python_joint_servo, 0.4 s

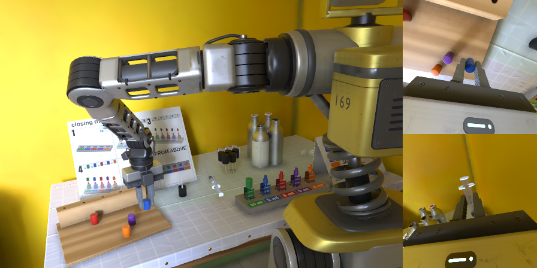R joints 10 55 -31 117 -35 -40 87, 539 -291 1045, 100 0 -2, 0 -100 0, 15. L joints 78 85 -120 100 -100 49 -136, 302 464 810, 0 0 -100, 41 -91 0, 21. Torso joints 473. Base. Camera -532 367 1293, 94 -9 -31, -11 -99 -4
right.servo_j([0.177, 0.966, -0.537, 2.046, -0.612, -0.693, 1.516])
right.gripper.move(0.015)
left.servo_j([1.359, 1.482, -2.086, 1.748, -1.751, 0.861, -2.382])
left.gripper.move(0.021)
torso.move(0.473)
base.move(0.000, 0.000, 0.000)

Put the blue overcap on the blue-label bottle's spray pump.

right.servo_j([0.178, 0.966, -0.537, 2.046, -0.610, -0.693, 1.515])
right.gripper.move(0.000)
left.servo_j([1.430, 1.479, -1.986, 1.875, -1.768, 1.048, -2.269])
left.gripper.move(0.013)
